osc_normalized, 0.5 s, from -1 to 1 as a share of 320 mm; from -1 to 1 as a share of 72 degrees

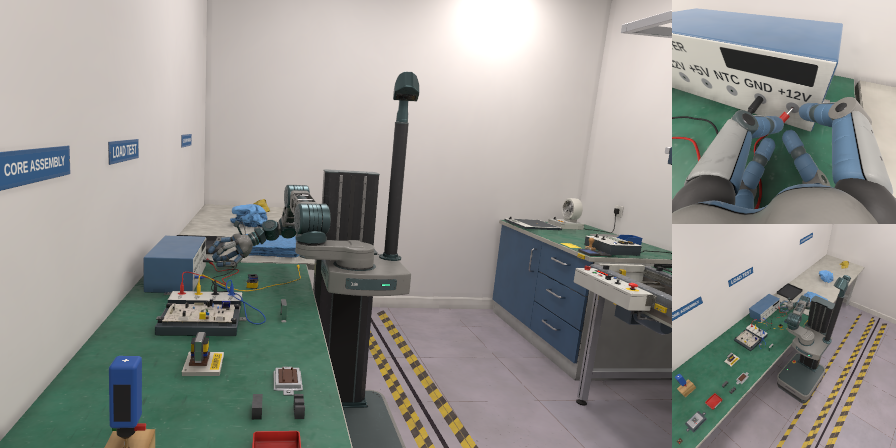R -268 -531 49, 31 -85 -42, -78 2 -63, 6, tips 0 -14 157, 40 0 158, 0 10 156, -31 0 158. Base. Camera 1808 -324 607, -97 14 -18, 13 99 6

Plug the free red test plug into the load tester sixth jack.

[0.024, 0.008, 0.007, 0.079, -0.090, -0.246, 0.64, 0.000, 0.000, 0.000, 0.000, 0.000, 0.000, 0.000, 0.000, 0.000, 0.000, 0.000, 0.000, 0.000, 0.000, 0.000]
